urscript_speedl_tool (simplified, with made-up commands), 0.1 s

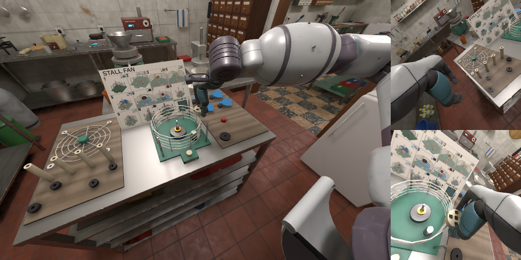R 25 333 476, 0 100 0, -27 0 96, 33, tips 21 21 153, 21 94 154, 9 55 79. L -620 213 68, 0 100 1, 19 1 -98, 18, tips 21 -31 153, 23 -84 155, 9 -54 93. Base. Head -33 45. Camera 497, 0 70 71, 100 0 0

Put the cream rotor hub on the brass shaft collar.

right: speedl(in_tool([0.221, 0.039, -0.065, -0.01, 0.08, 0.15]), a=5)
right: rq_move(217)
right: set_thumb([0.000, 0.000, 0.000])
right: set_index([0.000, 0.000, 0.000])
right: set_middle([0.000, 0.000, 0.000])
left: speedl(in_tool([0.000, 0.000, 0.000, 0.00, 0.00, 0.00]), a=5)
left: rq_move(217)
left: set_thumb([0.000, 0.000, 0.000])
left: set_index([0.000, 0.000, 0.000])
left: set_middle([0.000, 0.000, 0.000])
set_base([0.000, 0.000, 0.00])
set_head([0.00, 0.00])
